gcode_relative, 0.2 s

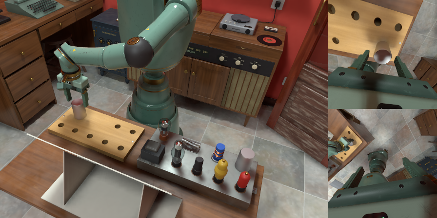R 398 -185 463, 0 0 -100, 0 -100 0, 110. L 474 89 82, 0 0 -100, 45 -89 0, 72. Base. Camera 761 914 768, -51 -55 -66, -76 65 6

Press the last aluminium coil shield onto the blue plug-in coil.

T2 G91 G1 X0.5 Y-0.1 Z-19.1 A-0.1 B-0.1 C0.2 S71.8
